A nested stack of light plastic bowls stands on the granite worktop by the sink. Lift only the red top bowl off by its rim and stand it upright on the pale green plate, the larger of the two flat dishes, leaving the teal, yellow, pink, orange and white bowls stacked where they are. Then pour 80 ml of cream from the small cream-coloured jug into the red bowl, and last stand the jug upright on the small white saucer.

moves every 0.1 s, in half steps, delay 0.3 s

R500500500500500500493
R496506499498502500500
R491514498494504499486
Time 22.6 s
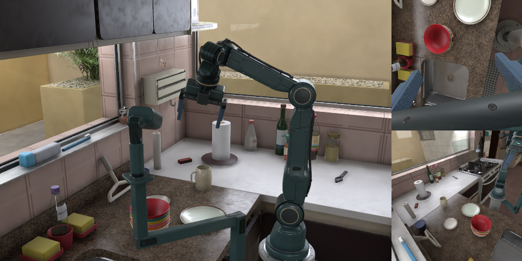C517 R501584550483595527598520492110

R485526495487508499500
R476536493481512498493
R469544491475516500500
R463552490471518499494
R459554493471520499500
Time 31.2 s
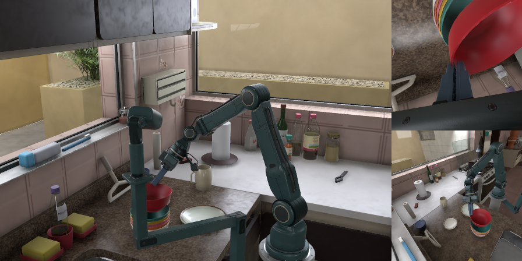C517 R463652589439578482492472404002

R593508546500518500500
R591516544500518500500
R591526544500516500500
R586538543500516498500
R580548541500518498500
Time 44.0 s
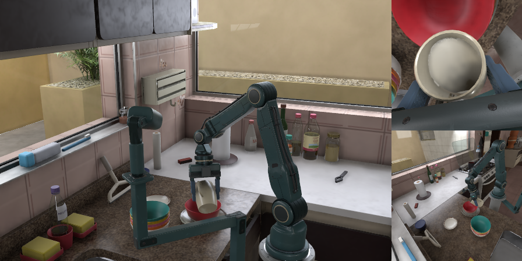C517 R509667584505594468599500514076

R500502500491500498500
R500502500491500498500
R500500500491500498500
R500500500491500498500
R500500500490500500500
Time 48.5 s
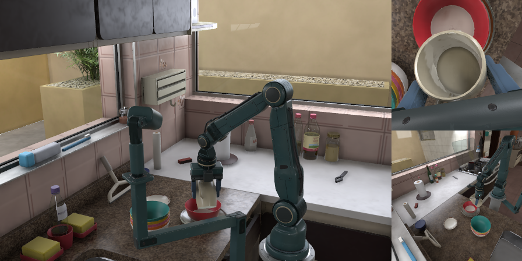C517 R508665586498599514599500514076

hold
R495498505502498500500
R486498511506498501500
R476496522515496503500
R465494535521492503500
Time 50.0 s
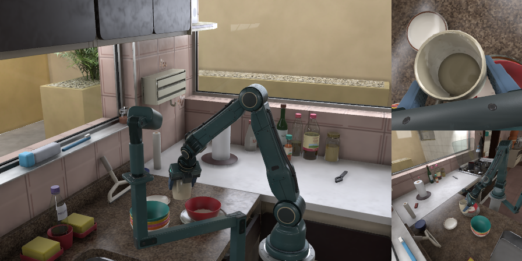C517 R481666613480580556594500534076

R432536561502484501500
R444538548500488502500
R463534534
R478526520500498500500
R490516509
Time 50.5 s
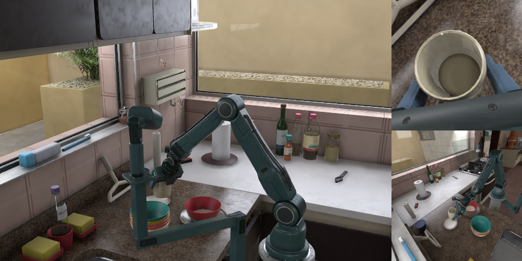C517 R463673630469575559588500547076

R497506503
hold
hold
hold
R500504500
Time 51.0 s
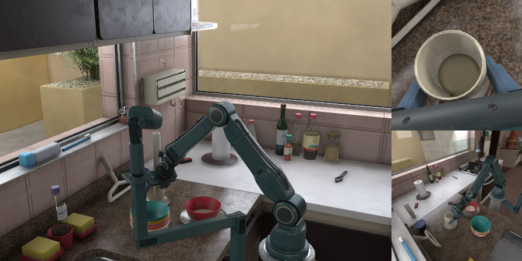C517 R457679634467575558587500549076

R500510500
R500518500
R500520500
R500518498
R500514498
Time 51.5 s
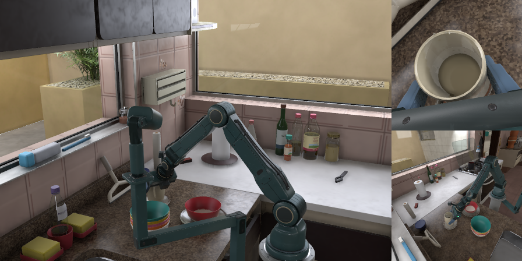C517 R457680635467575558587500549076

R500510500
R502506500
hold
hold
R500502500
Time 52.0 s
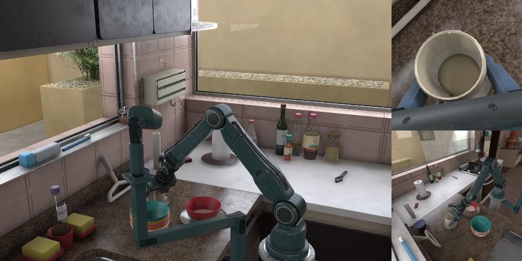C517 R457684635467575558587500549076

hold
hold
R500498500
hold
hold
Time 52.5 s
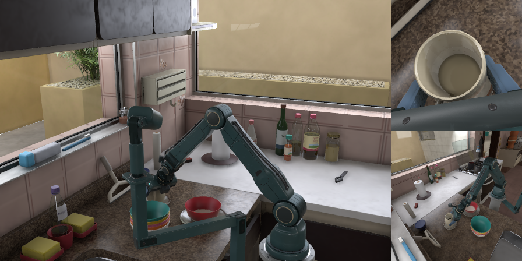C517 R457684634467575558587500549076

hold
R500500500500500500528
hold
hold
hold
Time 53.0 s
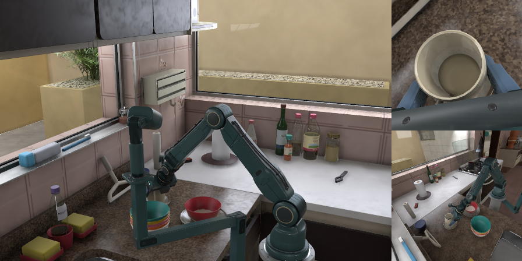C517 R457684634467575558587500549076

hold
hold
R501496498
R504488493
R507476486
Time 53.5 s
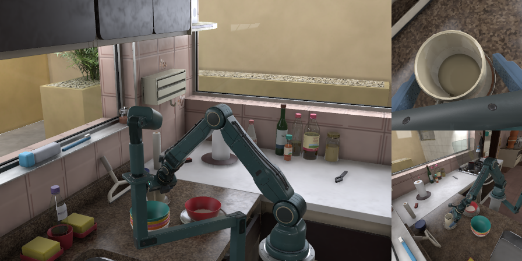C517 R457684634467575558587500549104

R511458479
R517440469
R523422460
R525416457
R521422460
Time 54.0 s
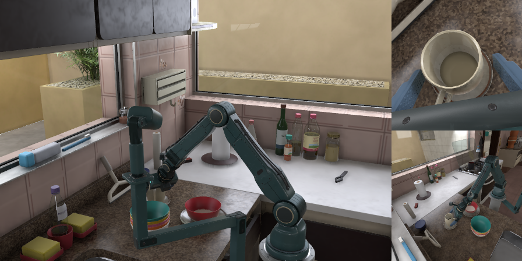C517 R459678631467575558587500549104

R519438469
R513456476
R509472486
R502486493
hold
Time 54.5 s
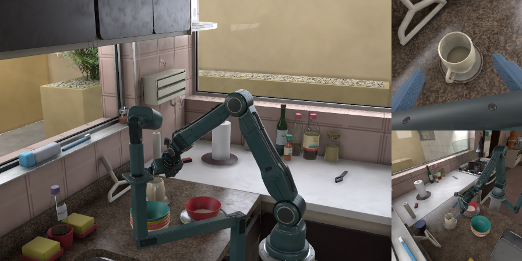C517 R464661622467575558587500549104

hold
hold
hold
hold
hold
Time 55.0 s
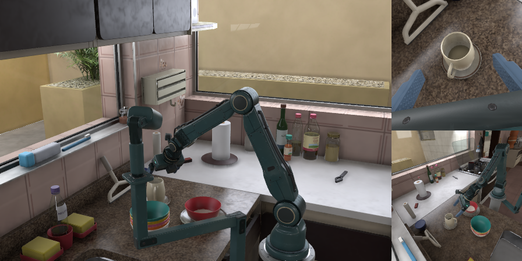C517 R465657620467575558587500549104

hold
hold
hold
hold
hold
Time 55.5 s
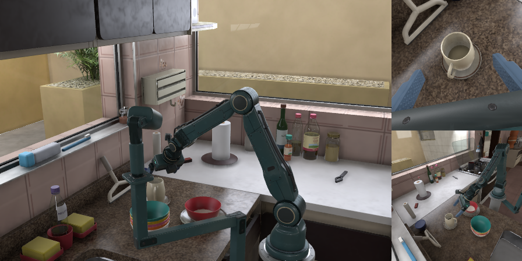C517 R465657620467575558587500549104

hold
hold
hold
hold
hold
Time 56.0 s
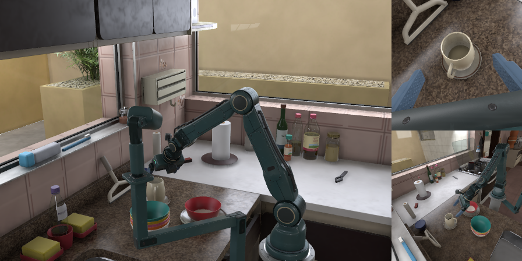C517 R465657620467575558587500549104

hold
hold
hold
hold
hold
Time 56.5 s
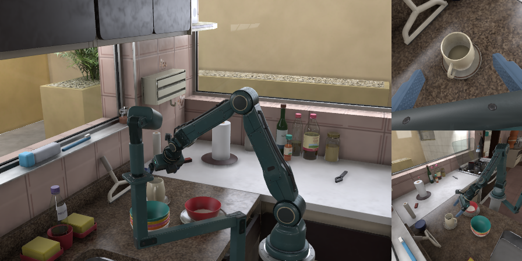C517 R465657620467575558587500549104

done
